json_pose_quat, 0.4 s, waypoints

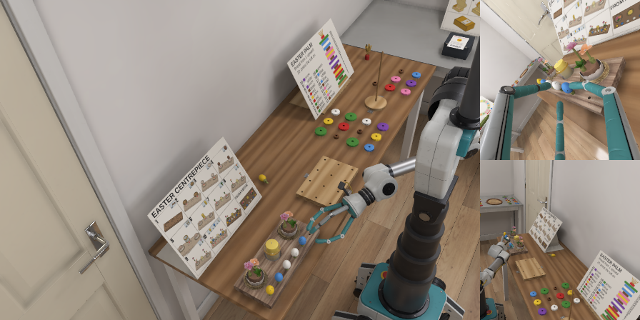R 308 191 83, 48 83 -30, 10 -38 -92, 45, tips 0 -29 199, 25 15 200, -25 14 199. Base. Camera -114 1028 1388, 46 -54 -70, -82 -56 -10
{"arm": {"position": [0.308, 0.191, 0.083], "rotation": [0.546, -0.799, 0.098, -0.232], "gripper": 0.045, "thumb": [0.000, -0.029, 0.199], "index": [0.025, 0.015, 0.200], "middle": [-0.025, 0.014, 0.199]}, "base": [0.000, 0.000, 0.000]}

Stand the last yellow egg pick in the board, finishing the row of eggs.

{"arm": {"position": [0.339, 0.171, 0.098], "rotation": [0.542, -0.807, 0.133, -0.194], "gripper": 0.039, "thumb": [0.000, -0.026, 0.199], "index": [0.021, 0.012, 0.199], "middle": [-0.020, 0.012, 0.198]}}
